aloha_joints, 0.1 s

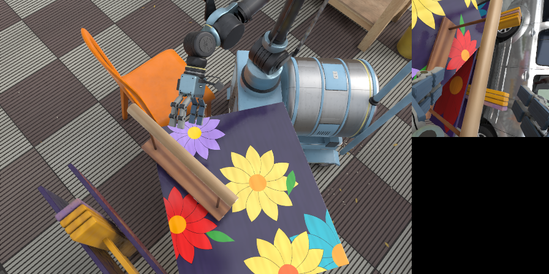R joints -42 -12 103 42 50 -125, 605 489 1057, 12 81 -58, 43 48 76, 120. Camera 583 921 1950, -4 -40 -91, -100 -2 5
[-0.737, -0.216, 1.792, 0.731, 0.880, -2.174, 1.00]

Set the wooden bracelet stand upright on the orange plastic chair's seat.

[-0.748, -0.192, 1.812, 0.724, 0.873, -2.163, 1.00]
